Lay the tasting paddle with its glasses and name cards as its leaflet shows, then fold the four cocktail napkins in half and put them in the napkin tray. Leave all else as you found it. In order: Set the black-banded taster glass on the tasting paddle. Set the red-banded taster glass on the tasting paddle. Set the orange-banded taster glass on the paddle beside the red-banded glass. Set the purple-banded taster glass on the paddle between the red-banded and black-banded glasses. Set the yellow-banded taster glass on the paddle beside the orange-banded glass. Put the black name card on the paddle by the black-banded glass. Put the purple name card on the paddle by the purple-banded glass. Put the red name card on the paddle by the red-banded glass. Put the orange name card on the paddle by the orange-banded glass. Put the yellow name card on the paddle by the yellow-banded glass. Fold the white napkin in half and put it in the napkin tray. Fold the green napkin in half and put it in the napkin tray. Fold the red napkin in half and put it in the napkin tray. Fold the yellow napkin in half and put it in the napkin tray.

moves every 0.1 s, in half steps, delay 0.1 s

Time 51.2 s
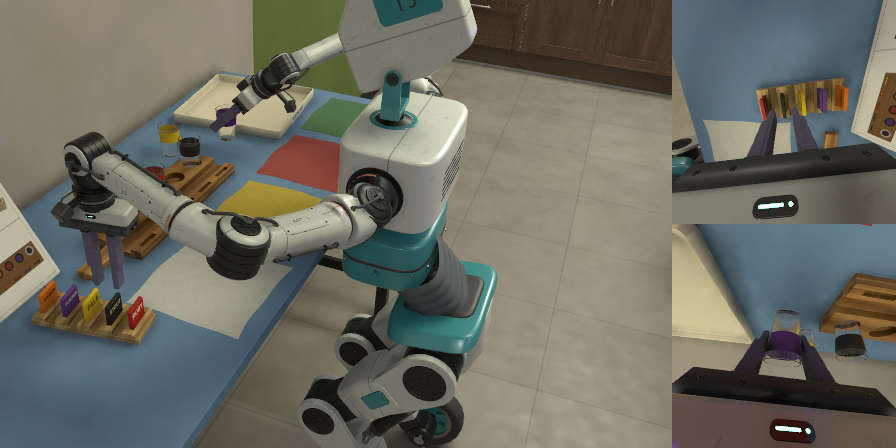C533 R434721697434571525464500407054e539658720 L405717519500600501402500521028e469670486

R519490424e472476476
R513492422
R504494423
R495496427
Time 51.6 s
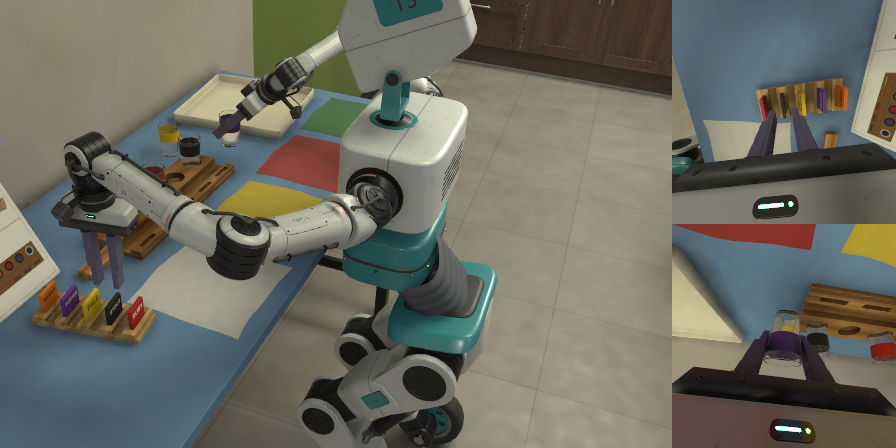C533 R437718680434571525464500407054e532653714 L405717519500600501402500521028e469670486

R485498425
R477500423
R472500419
R468500418e442486434
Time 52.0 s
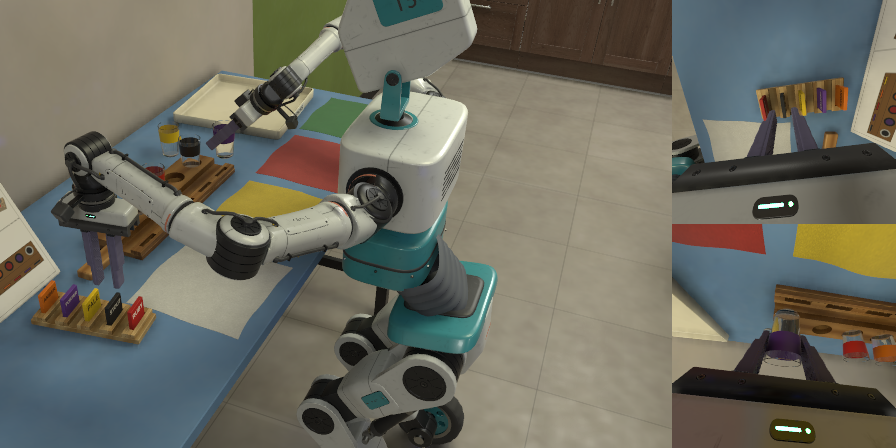C533 R434718664434571525464500407054e519650703 L405717519500600501402500521028e469670486

R467500426
R467498439
R469500460
R466502481
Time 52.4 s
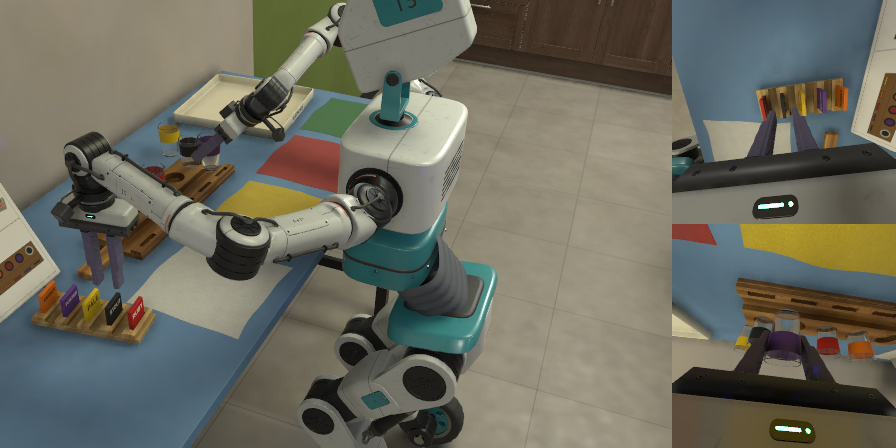C533 R426718649434571525464500407054e509650692 L405717519500600501402500521028e469670486

R448504498
R432508509
R431512517
R439516518
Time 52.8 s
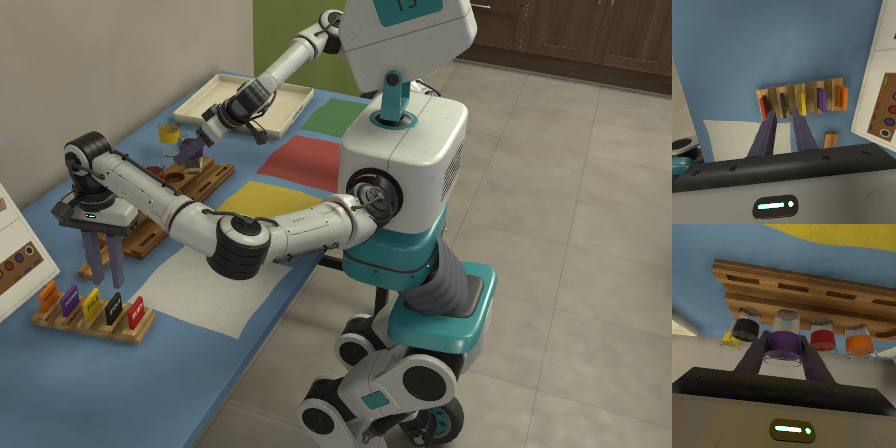C533 R414720649435571525464500407054e504654688 L405717519500600501402500521028e469670486

R455516517
R471516512
R487508508
R495502503
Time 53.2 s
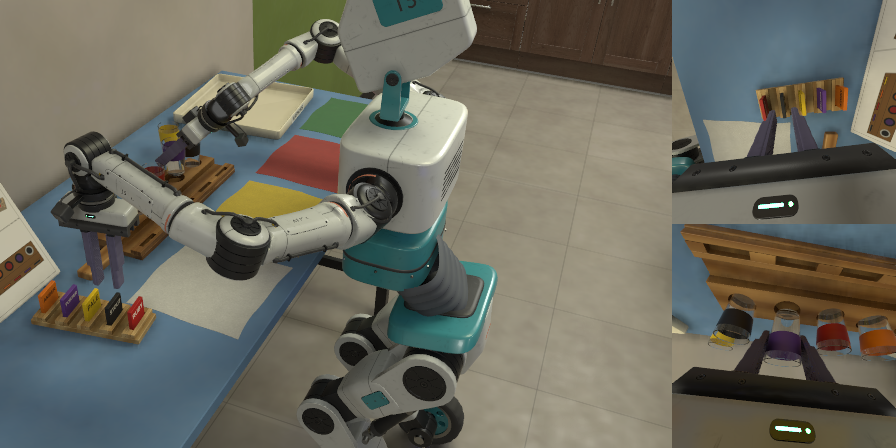C533 R406723652434571525464500407054e502657687 L405717519500600501402500521028e469670486

hold
hold
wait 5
R500504500
R500508500
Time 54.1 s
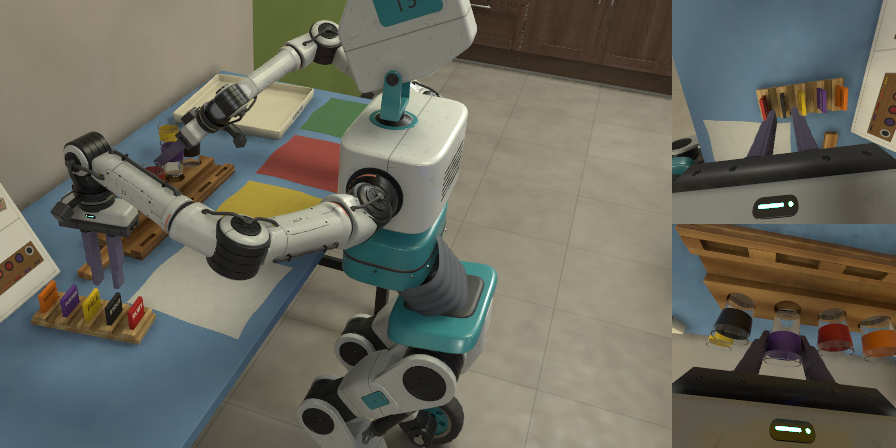C533 R405723652434571525464500407054e502658687 L405717519500600501402500521028e469670486

R502512501
R502512501
R500510500
R500510500
